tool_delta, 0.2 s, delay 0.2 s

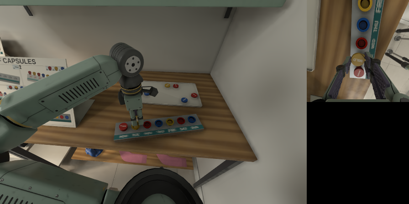R -68 366 282, 0 100 1, 20 1 -98, 35. Base. Head 6 45. Camera 1247, 0 70 71, 100 0 0

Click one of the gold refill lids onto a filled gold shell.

R488508504499499507465 B500500500
